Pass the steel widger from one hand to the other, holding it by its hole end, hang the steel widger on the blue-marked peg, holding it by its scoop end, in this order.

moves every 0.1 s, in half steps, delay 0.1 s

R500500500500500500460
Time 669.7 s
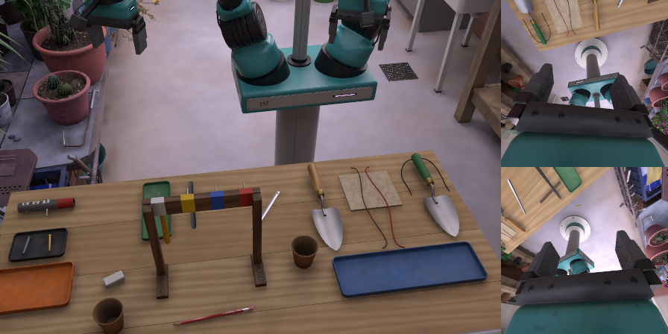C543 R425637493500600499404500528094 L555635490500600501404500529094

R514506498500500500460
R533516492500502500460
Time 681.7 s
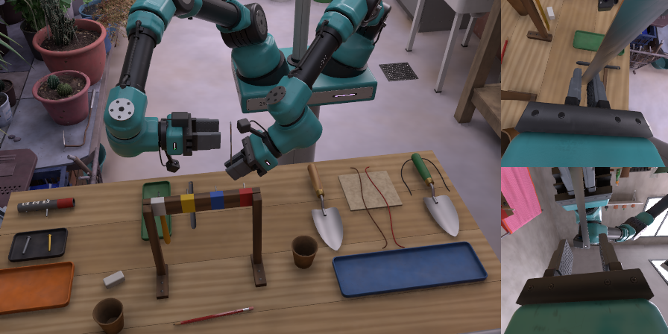C543 R479672459599510512487516598045 L484702458419555481482508598013

R471502495467506499500 L505508503508480474500
R471504495468506501500 L503508504510476474500
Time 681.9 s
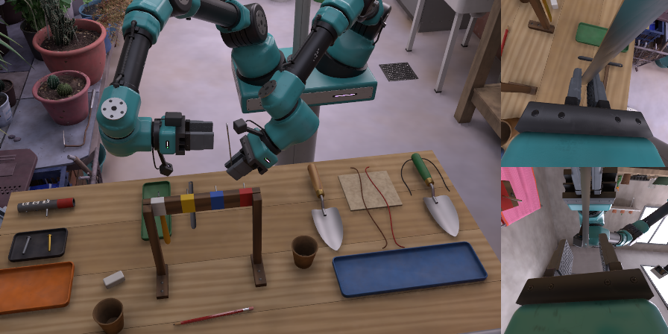C543 R475672458599511509489527596045 L484703458425562477477507597013

R473504496470506501500 L501508504510474474500
R471506495469504499500 L501506504512474474500
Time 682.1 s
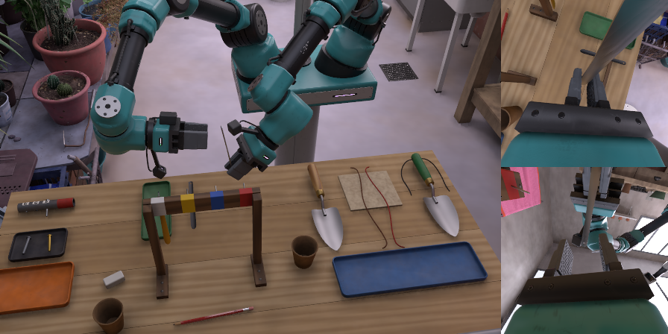C543 R472673458599512505491538592045 L485704459434570474469506595013

R471506495469504499500 L499506504512474476500
R473508495470506501500 L498506502513472480500
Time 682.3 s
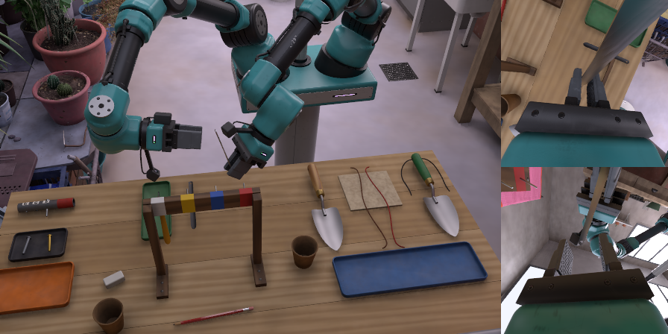C543 R470673457599512503492546588045 L485704459441576472463505593013

R473508496470506501500 L497508505513470482500
R473510496469506499500 L494508501511468484500
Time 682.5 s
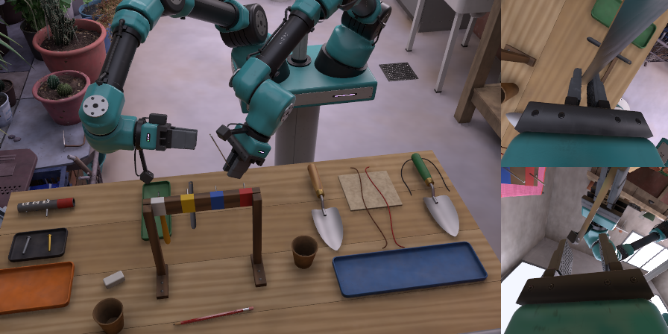C543 R466674457599513498494559581045 L485705459452583470451504587013

R473512495467506499500 L492510499510466486500
R474514492470506501500 L491512495510466490500
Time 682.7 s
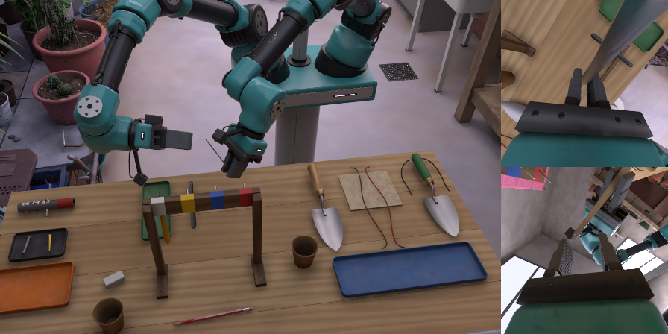C543 R463675456599512495496568573045 L484706459461586468441504581013

R476516492470504501500 L487512494509466494500
R480518491469504499500 L486512490506464499500
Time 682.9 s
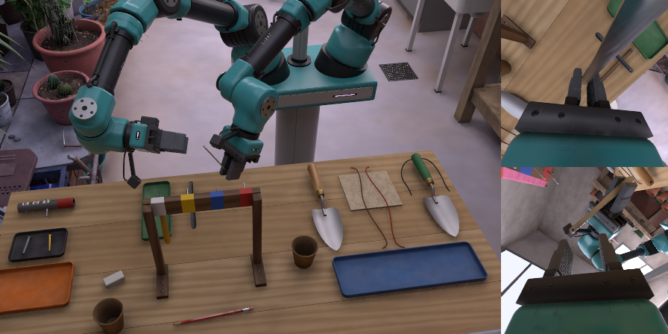C543 R460677455599512491497576565045 L483707459469589467432503573013

R484520491469506499500 L487514486500464502500
R488522488470506501500 L486514480497464505500
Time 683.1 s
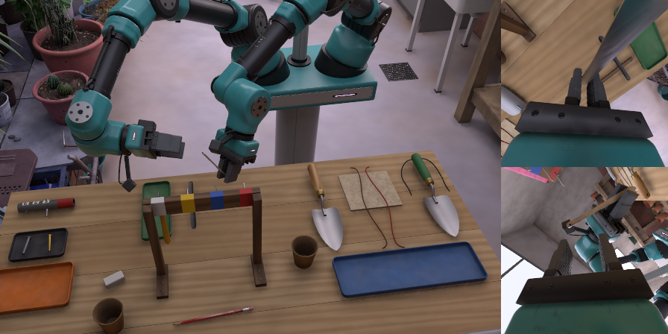C543 R459678455599511490497581558045 L482708458472590465425502566013

R497520482470506501500 L486514476491464508500
R506518479469506499500 L487516472487466508500
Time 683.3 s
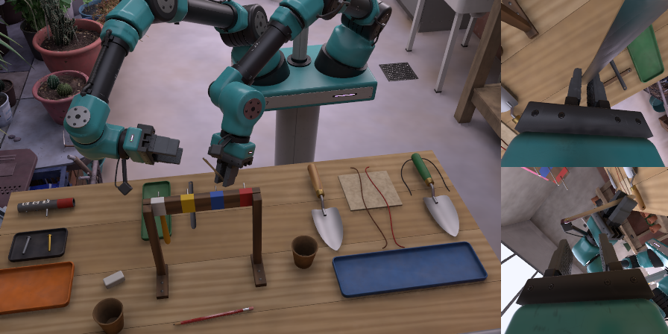C543 R457681453598509485498589546045 L480710455477588459414502552013

R513516480469504499500 L489514469483470509500
R517512479470504501500 L490514467479472510500
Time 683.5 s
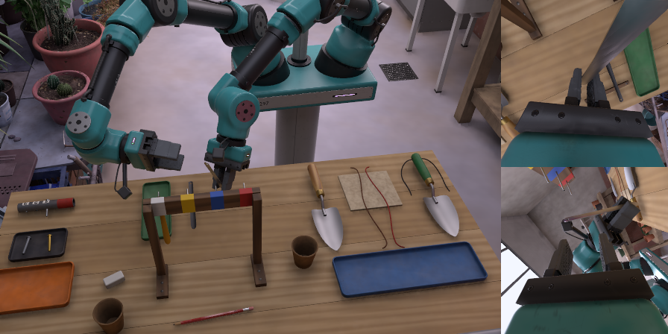C543 R458683451598507482500594535045 L479712452480585452409502541013

R519506479468506501500 L494514465477472510500
R519504481469506499500 L494514465475474508500
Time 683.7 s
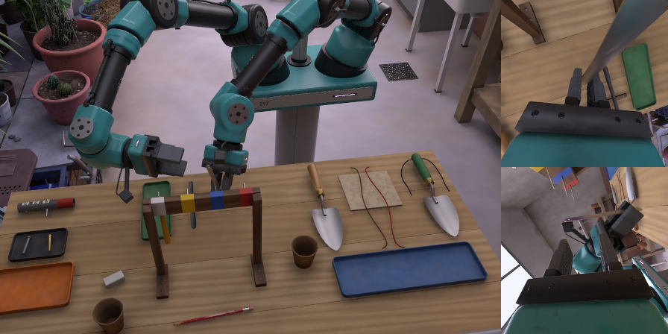C543 R460684448598506480499597524045 L478713449483581444405501531013

R519504482472506501500 L496514462473474509500
R518502485478504500500 L498510464473478507500
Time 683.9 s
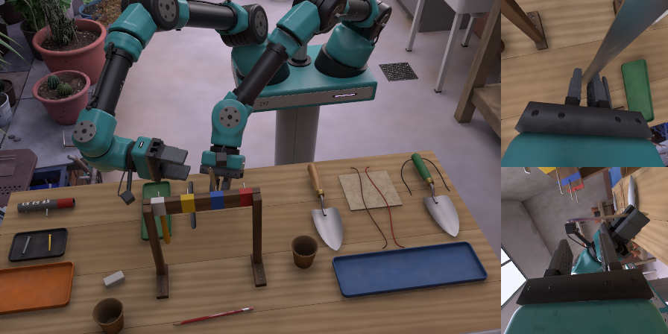C543 R462684446597503478500599512045 L477715445487575435402501521013

R512500488482502499500 L500508465472480505500
R507500493488502500500 L501506469476484504500
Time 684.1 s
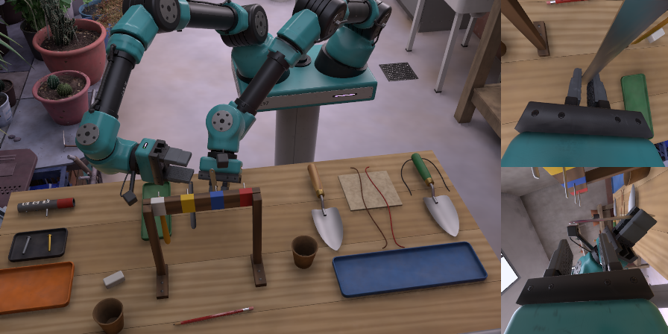C543 R464684445597502476500600506045 L477716442490569429401501514013

R504498497494502501500 L502504475480488503500
R502500498 L501502484486492502500
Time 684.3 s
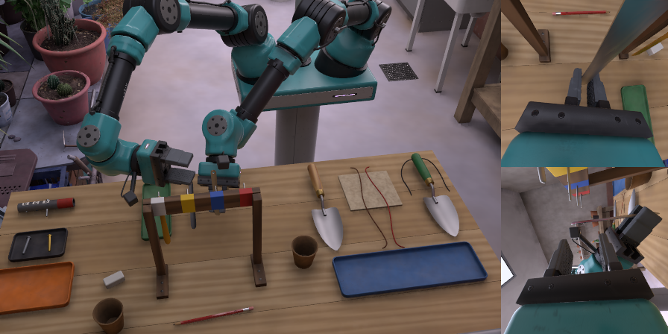C543 R465684444597500476500600500045 L477717438495561421400500507013

L501502492
R500500500 L502502498498498500500
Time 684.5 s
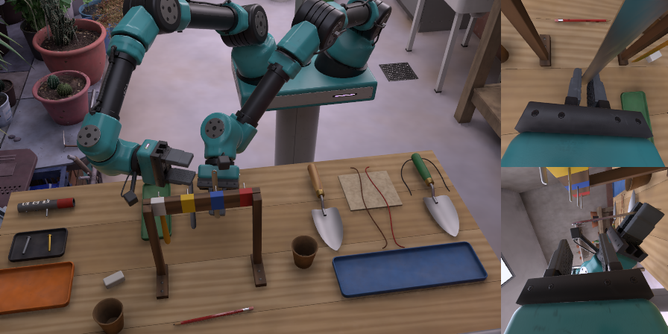C543 R465684444597500475500600500045 L477717437496558419400500505013

hold
L500500500
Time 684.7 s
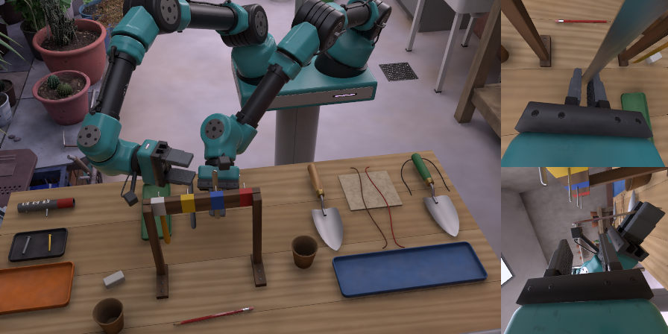C543 R465685444597500475500600500045 L477717436496557418400499504013

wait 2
L500504490
L501510482
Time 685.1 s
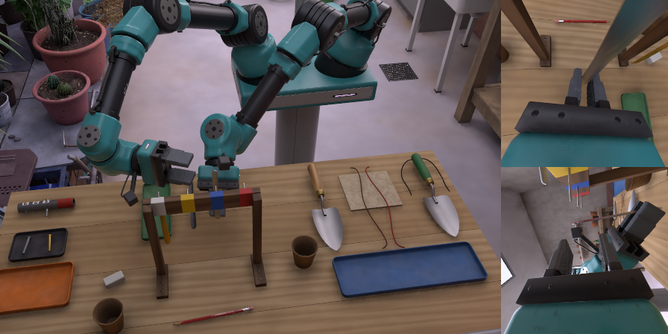C543 R465684444597500475500600500045 L477717436497557418400500504013

L501510482
L502506486
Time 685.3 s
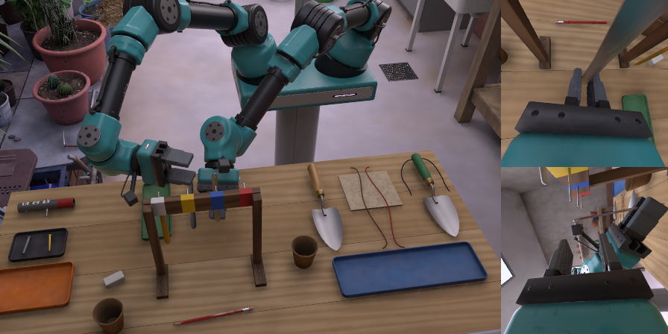C543 R465685444597500475500600500045 L477718434497557418400500504013

L500502490
hold
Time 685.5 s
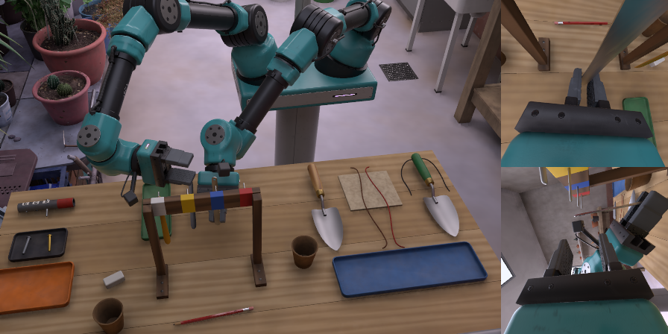C543 R465684444597500475500600500045 L477719433497557418400500504013

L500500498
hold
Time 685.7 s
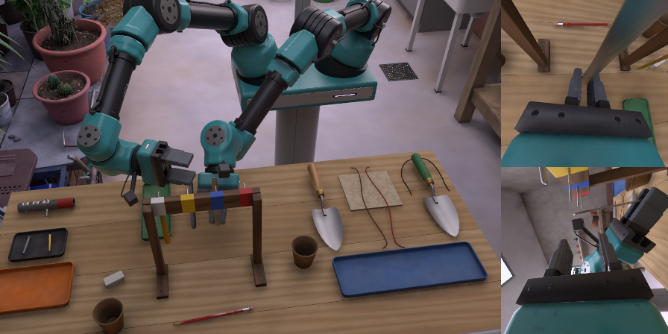C543 R465684444597500475500600500045 L477719432497557418400500504013

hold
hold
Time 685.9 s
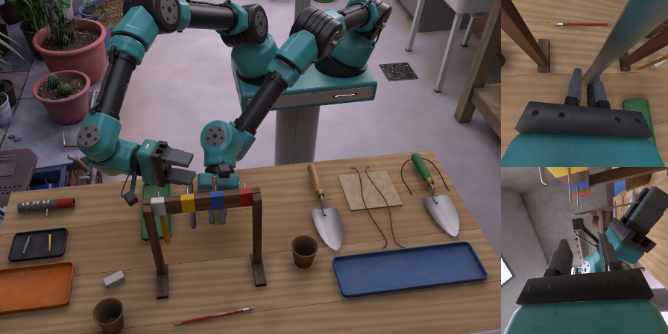C543 R465684444597500475500600500045 L477719432497557418400500504013

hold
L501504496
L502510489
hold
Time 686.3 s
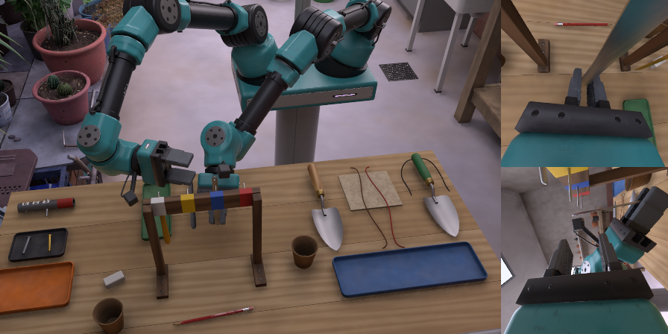C543 R465684444597500475500600500045 L477719432497557418400500504013

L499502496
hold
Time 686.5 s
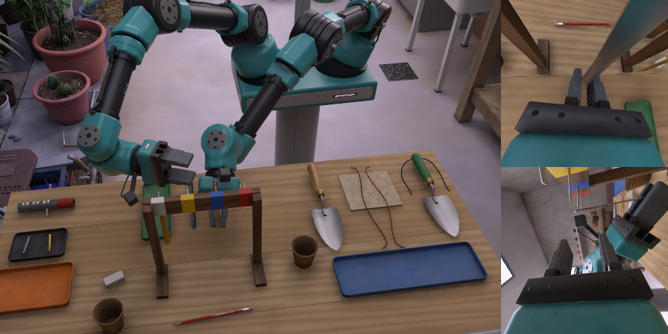C543 R465685444597500475500600500045 L477720430497557418400500504013

hold
L500500500
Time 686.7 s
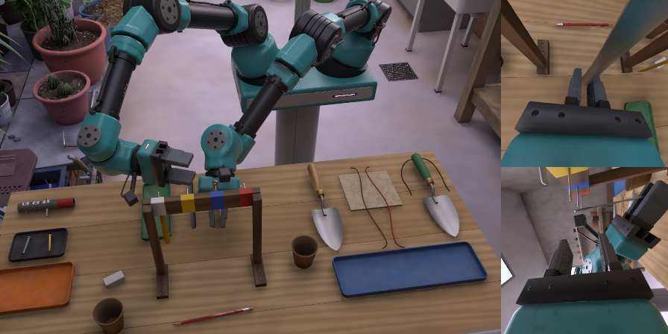C543 R465684444597500475500600500045 L477720430497557418400500504013

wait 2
L501500496
L501500494
L501502494
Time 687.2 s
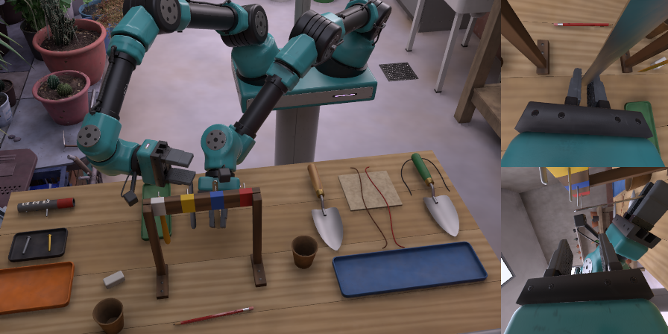C543 R465684444597500475500600500045 L477720430497557418400500504013

L501500494
L503502491
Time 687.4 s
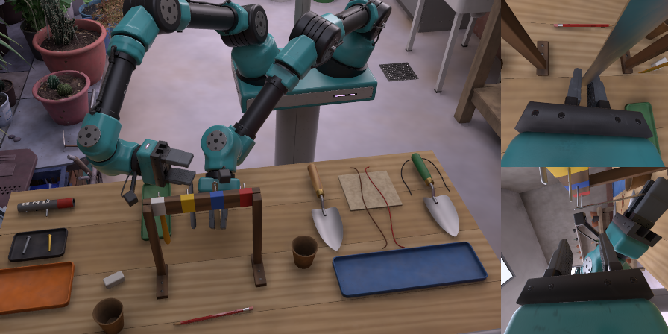C543 R465684444597500475500600500045 L477720429497557418400500504013

L503502491
L502502489
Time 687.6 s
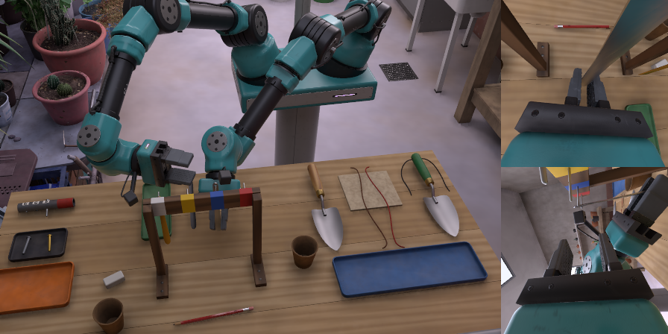C543 R465684444597500475500600500045 L478720428497557418400499504013

L502502486
L501504484
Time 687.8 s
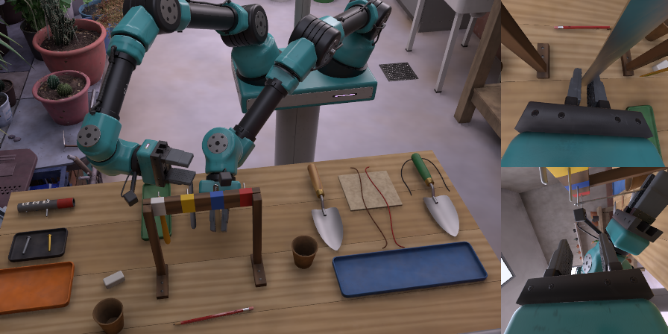C543 R465684444597500475500600500045 L478720427496557418400500504013

L503504483
L502504489
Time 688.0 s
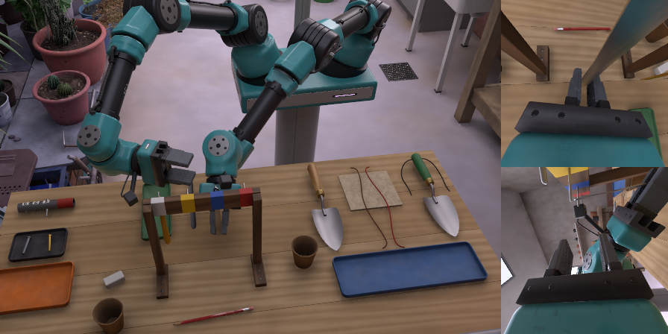C543 R465685444597500475500600500045 L478721425497557418400500504013

hold
L500500498500500500500
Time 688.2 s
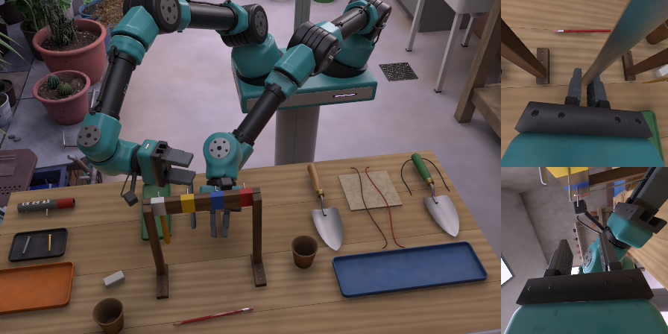C543 R465685444597500475500600500045 L478721424497557418400500504013

hold
L500500500
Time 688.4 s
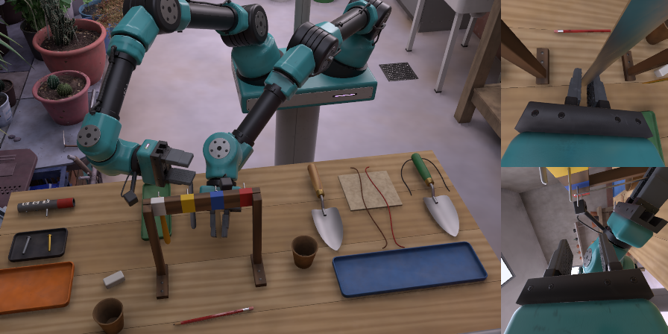C543 R465684444597500475500600500045 L478721424497557418400500504013

L500500500500500500517
hold
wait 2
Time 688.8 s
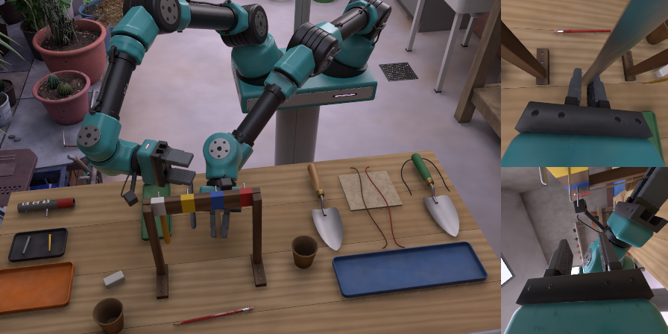C543 R465684444597500475500600500045 L478721424497557418400500504013

hold
hold
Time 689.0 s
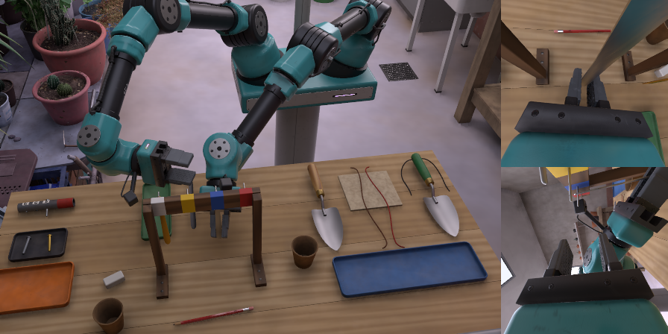C543 R465684444597500475500600500045 L478721424497557418400500504015

hold
hold
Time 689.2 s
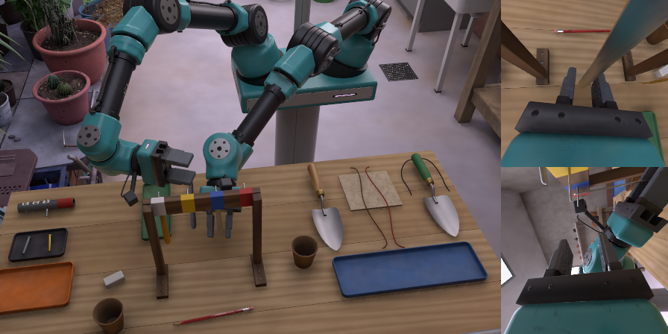C543 R465684444597500475500600500045 L478721424497557418400500504030

R498498502 L499500504500500500530
R486494515 L497498521
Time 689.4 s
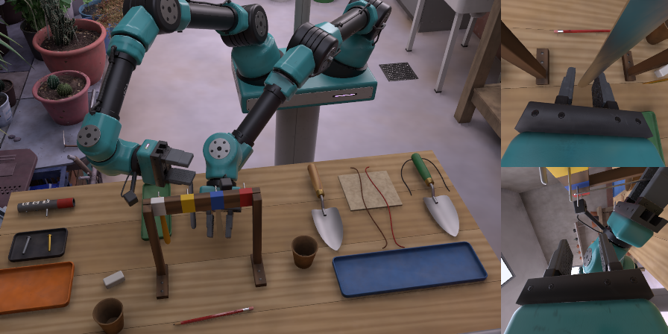C543 R465684444597500475500600500045 L478721424497557418400500504035

R473490531 L493496542
R454484549 L489490567
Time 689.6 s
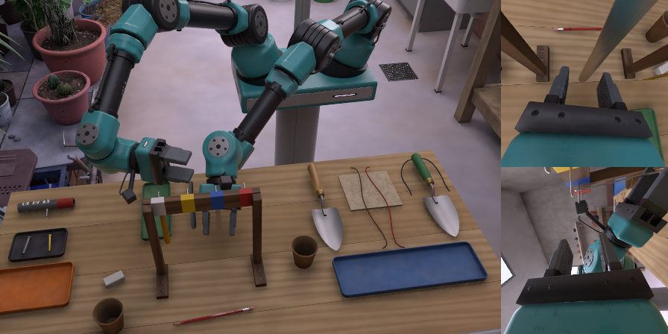C543 R463684446597500475500600500045 L478721427497557418400500504053

R443478560 L488484581
R440474565 L488472583
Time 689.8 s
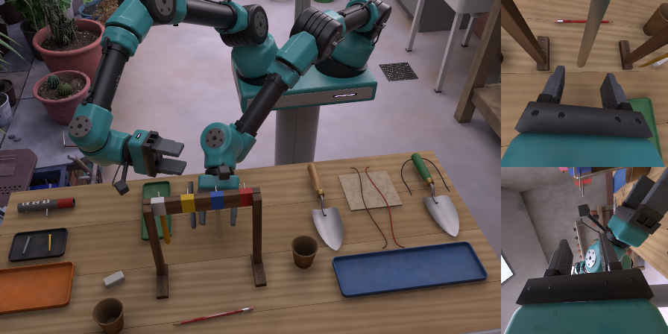C543 R457682452597500475500600500045 L477720435497557418400500504060

R447480558 L490468573
R457484548 L489466557
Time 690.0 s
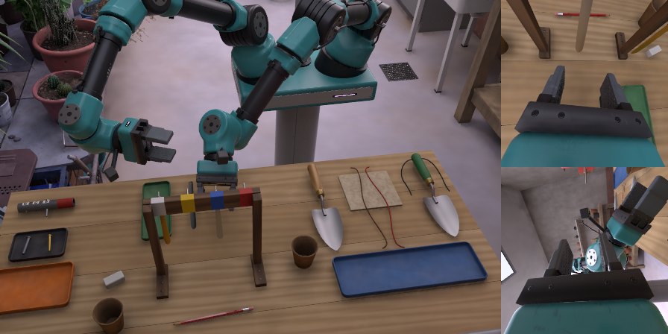C543 R451679459597500475500600500045 L476717444497557418400500504060

R470488536 L495472539
R483492519 L498484523
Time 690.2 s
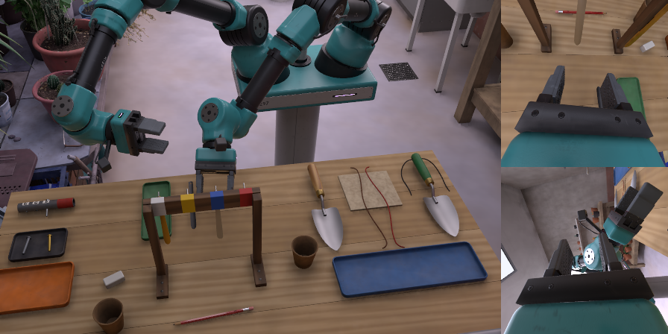C543 R447678464597500475500600500045 L475713449497557418400500504060

R493498507 L499492508
R498500502
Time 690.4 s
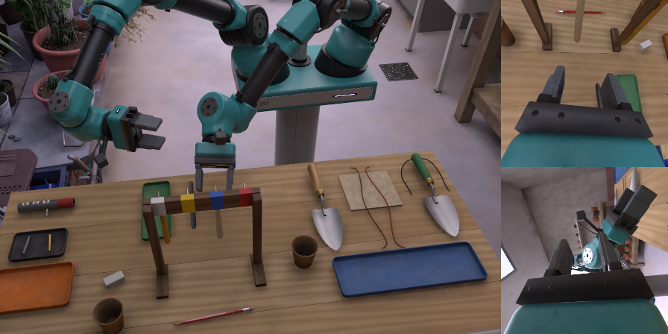C543 R446677465597500475500600500045 L475712451497557418400500504060

hold
L500500500
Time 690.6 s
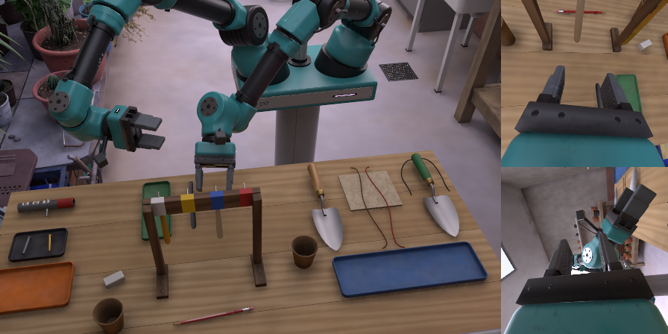C543 R445677465597500475500600500045 L475711451497557418400500504060

hold
hold
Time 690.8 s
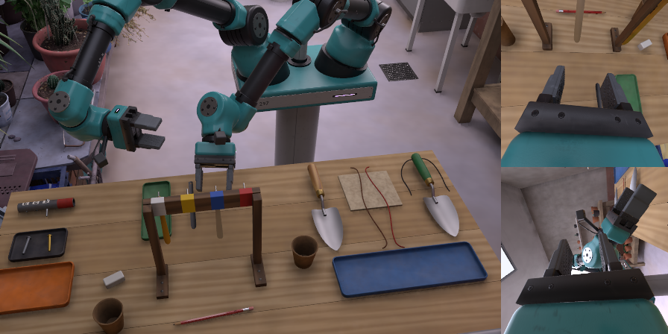C543 R445677465597500475500600500045 L475711451497557418400500504060

hold
hold
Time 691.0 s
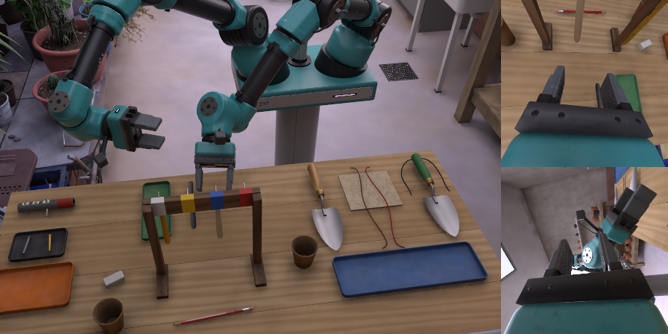C543 R445677465597500475500600500045 L475711451497557418400500504060

hold
hold
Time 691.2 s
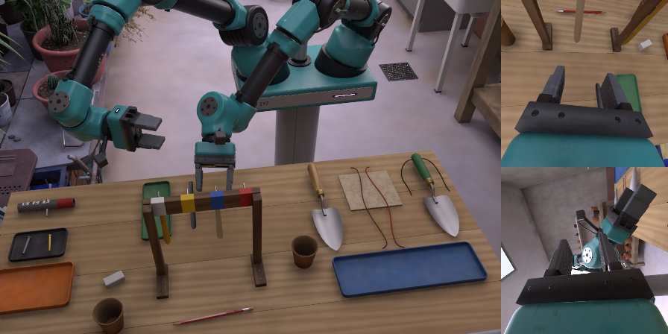C543 R445677465597500475500600500045 L475711451497557418400500504060

done
